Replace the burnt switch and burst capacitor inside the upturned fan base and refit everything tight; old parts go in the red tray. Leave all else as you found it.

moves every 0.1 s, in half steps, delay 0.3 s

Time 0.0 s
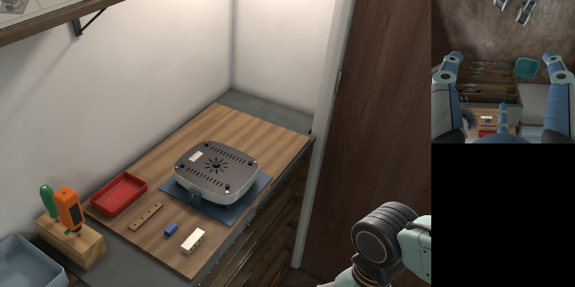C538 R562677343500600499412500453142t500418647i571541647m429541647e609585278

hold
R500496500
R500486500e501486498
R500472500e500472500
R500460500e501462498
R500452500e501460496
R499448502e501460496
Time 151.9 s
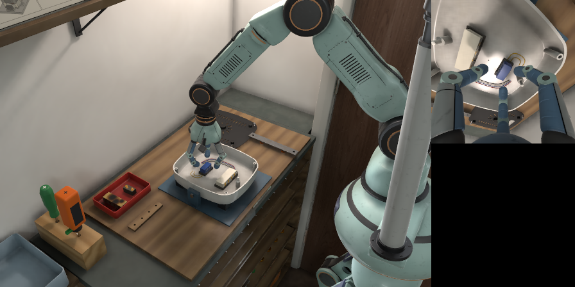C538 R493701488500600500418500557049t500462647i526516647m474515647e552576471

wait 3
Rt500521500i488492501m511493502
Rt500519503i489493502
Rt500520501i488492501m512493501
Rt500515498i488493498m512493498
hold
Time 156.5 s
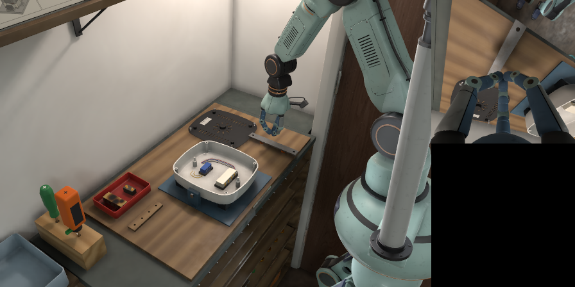C538 R549703527500600500440500420001t500491647i507505647m492505647e577568490

hold
hold
hold
hold
hold
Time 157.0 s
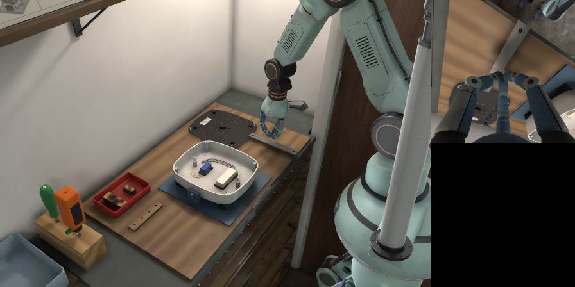C538 R550704527500600501440500420001t500491647i507505647m492505647e576568490

Rt500482499i511506499m489506499
hold
Rt500479500i512507500m487507500
Rt500481501i511506501m490506501
Rt500486500
hold
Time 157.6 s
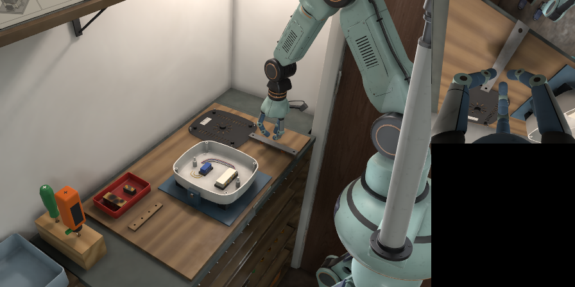C538 R550704527500600501440500420025t500476646i516509646m484509646e576568490

hold
hold
hold
R502520501
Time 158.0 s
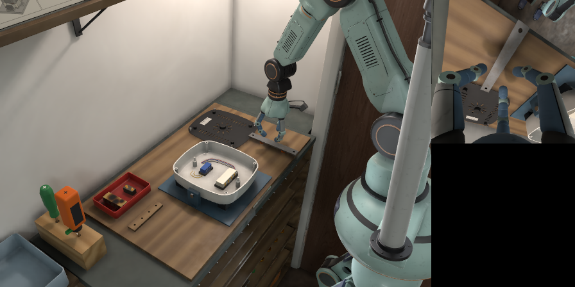C538 R550704527500600501440500420049t500459646i525514647m476514647e576568490

R502538501498498499500
R501544503
R501538503
R502532501
R500522500
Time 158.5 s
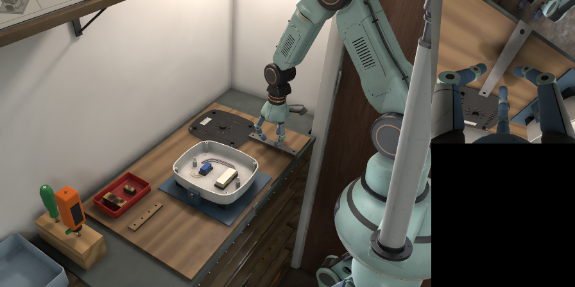C538 R550710527500600500441500419049t500459646i525514647m476514647e575570493

R500512500
hold
hold
hold
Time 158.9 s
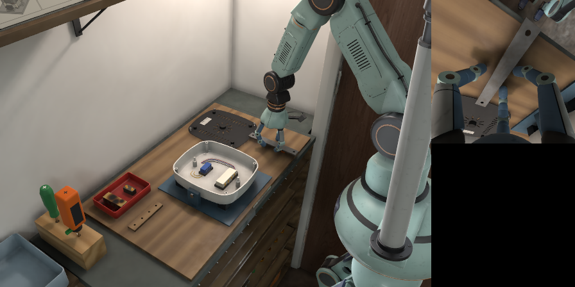C538 R550716528500600500441500419049t500459646i525514647m476514647e571575497

Rt500506502i496498501m504498501
Rt500505503
Rt500505502i496498501m504498501
Rt500508501i496498501m504498501
Rt500510500i496498501m504497501
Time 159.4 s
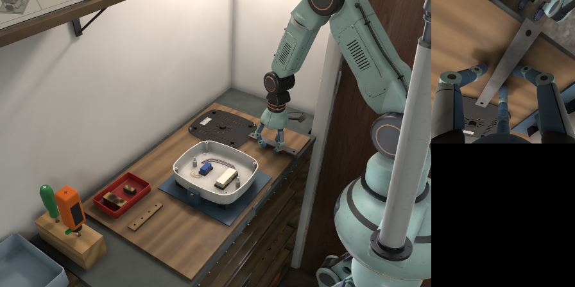C538 R550716528500600500441500419043t500463648i522513648m478513648e572575497

Rt500510499i496497500m504497500
Rt500511498i494496499m504497500
Rt500512497m504496500
Ri495495499m504495500
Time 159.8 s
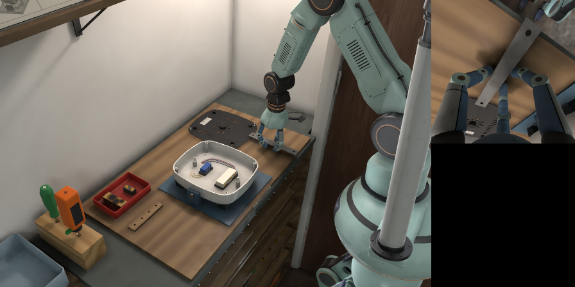C538 R550716528500600500441500419031t500472649i519511649m482511649e572575497

Ri495493498m504493498
Ri496492498m504493498
hold
R500500500
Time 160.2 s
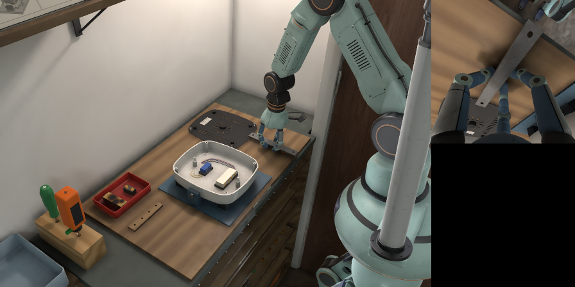C538 R550716528500600500441500419029t500474649i517512650m483512651e572575497

R500492500
R500480500
R500470500
R500460500
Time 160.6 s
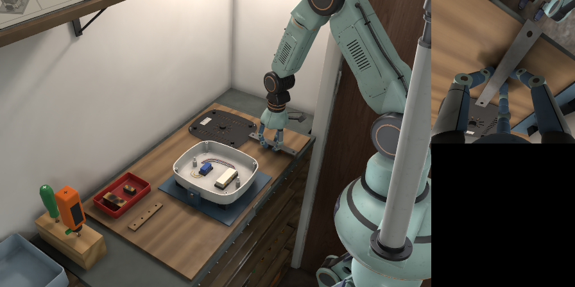C538 R550715528500600500441500419028t500474649i517511650m483511650e572575497

R500438500
R496422499
R482424485
R465436467
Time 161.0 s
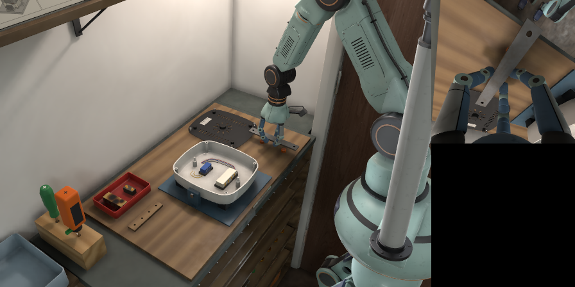C538 R550706528500600500441500419028t500474649i517511650m483511650e576569492

R447460449
R432484437500498500500
R416496424
R408498415497498501500
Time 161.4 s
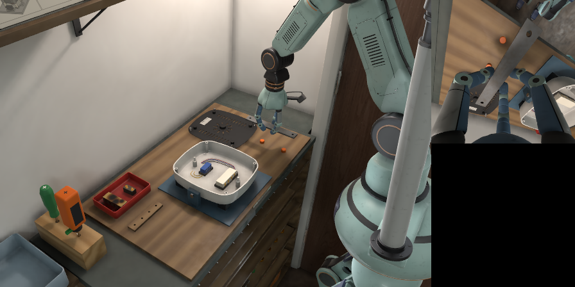C538 R543693521500600500441500419028t500474649i517511650m483511650e579562482

R406500410
R404500409
R405500412
R408500415
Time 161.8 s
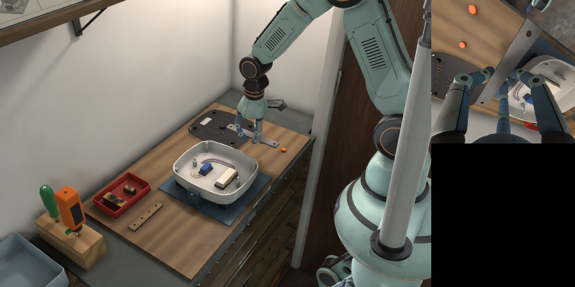C538 R524692504501600500442500419028t500474649i517511650m483511650e571563475

R423504427
R441508443
R462520464
R481532482499498502500
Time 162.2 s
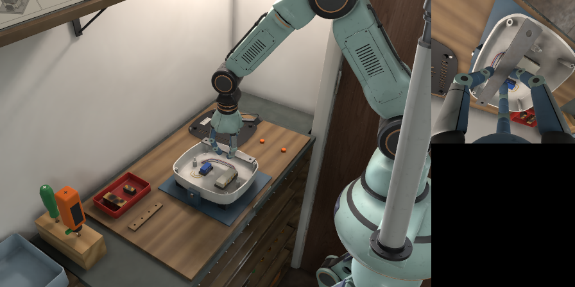C538 R505693487501600500442501419028t500474649i517511650m483511650e562567468

R490524492
R497512497
R500502500
hold
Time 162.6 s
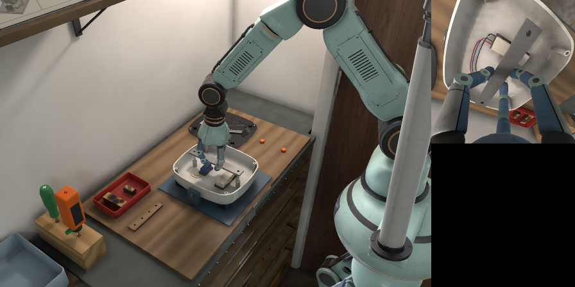C538 R500698481500600500443500418028t500474649i517511650m483511650e556571467

hold
hold
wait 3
R503502499
R504506500499500502500
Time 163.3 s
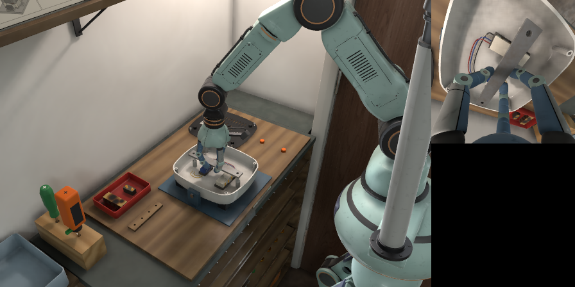C538 R500698481500600500443500418028t500474649i517511650m483511650e556571467

R503510499
R503512499
R503512499
R500512500
R500508500
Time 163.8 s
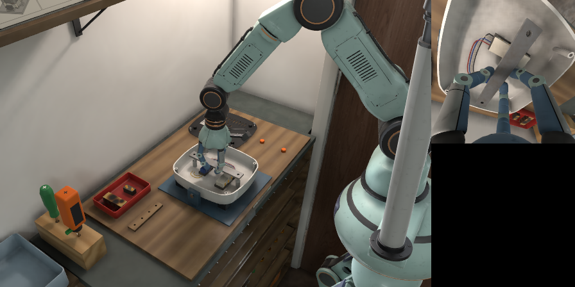C538 R500700481499600499443499418028t500474649i517511650m483511650e555572467

hold
hold
R500506500
R500512500
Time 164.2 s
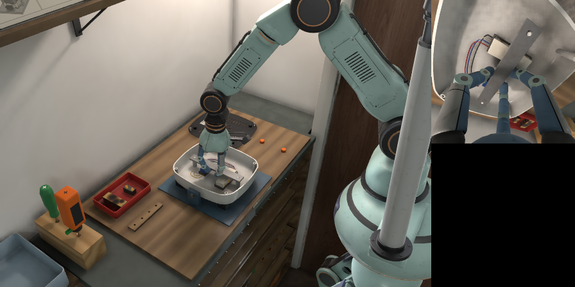C538 R500703481499600499443499418028t500474649i517511650m483511650e554573468

R500510500
hold
hold
Rt500493499i505501499m495501499
